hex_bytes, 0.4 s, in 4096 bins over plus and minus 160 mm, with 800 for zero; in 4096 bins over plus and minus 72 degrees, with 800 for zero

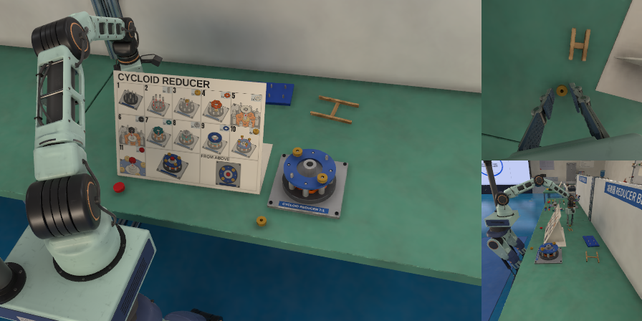R -395 992 1175, 0 100 0, 29 0 -96, 38. Base. Camera 1024, -6 74 67, 100 8 0

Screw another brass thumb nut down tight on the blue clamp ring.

7FF802840800800800E0E800800800
